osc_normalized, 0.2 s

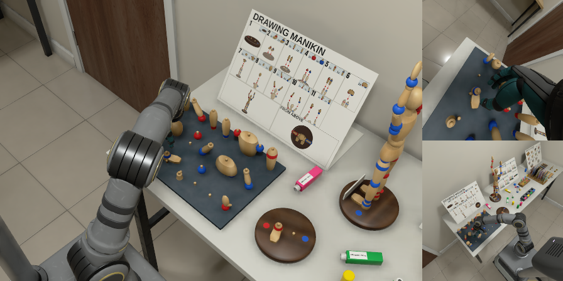R 428 217 878, -7 -28 -96, 25 93 -28, 33, tips 12 17 104, 20 62 105, 6 62 105. Base. Camera -96 -493 1885, 46 47 -76, 71 -70 -1

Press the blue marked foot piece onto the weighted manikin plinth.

[-0.010, 0.023, -0.103, 0.017, 0.001, 0.028, 0.19, 0.000, 0.000, 0.000, 0.000, 0.000, 0.000, 0.000, 0.000, 0.000, 0.000, 0.000, 0.000]
